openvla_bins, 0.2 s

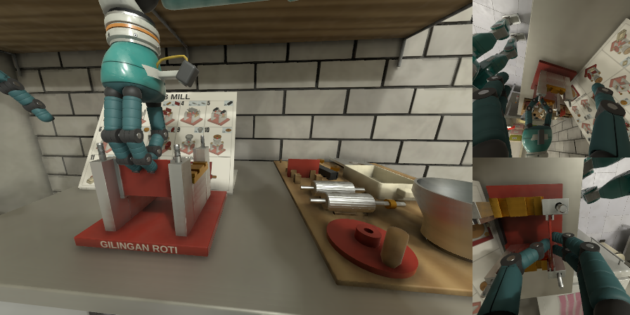R -132 5 232, 0 99 16, -8 16 -98, 0, tips 0 -8 145, 12 7 146, -12 6 146. L -331 -61 212, 41 86 31, -22 -24 95, 126, tips 0 75 146, 12 -74 147, -12 -74 147. Base. Head -20 14. Camera 188, 0 -97 -24

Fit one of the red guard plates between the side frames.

128 128 128 128 128 128 0 128 127 129 128 129 129 128 129 129 128 128 128 128 128 128 254 128 128 128 128 128 128 128 128 128 128 128 128 128 128
